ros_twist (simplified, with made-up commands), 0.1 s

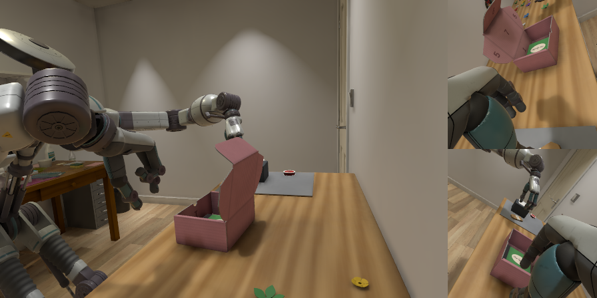R 688 -250 179, 5 26 -96, 13 96 26, 21, tips 21 29 154, 23 87 155, 9 55 93. L 723 325 135, 9 4 -99, -46 89 0, 63, tips 22 -16 153, 30 -100 154, 6 -100 154. Base. Camera 1033 -727 351, -32 93 -16, 95 32 -6

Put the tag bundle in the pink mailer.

right_twist: {linear: {x: 0.000, y: 0.000, z: 0.000}, angular: {x: 0.00, y: 0.00, z: 0.00}}
right_gripper: {position: 0.021}
right_thumb: {thumb_x: 0.000, thumb_y: 0.000, thumb_z: 0.000}
right_index: {index_x: 0.000, index_y: 0.000, index_z: 0.000}
right_middle: {middle_x: 0.000, middle_y: 0.000, middle_z: 0.000}
left_twist: {linear: {x: -0.001, y: 0.027, z: -0.029}, angular: {x: 0.00, y: 0.00, z: 0.00}}
left_gripper: {position: 0.063}
left_thumb: {thumb_x: 0.000, thumb_y: 0.000, thumb_z: 0.000}
left_index: {index_x: 0.000, index_y: 0.000, index_z: 0.000}
left_middle: {middle_x: 0.000, middle_y: 0.000, middle_z: 0.000}
cmd_vel: {linear: {x: 0.000, y: 0.000}, angular: {z: 0.00}}
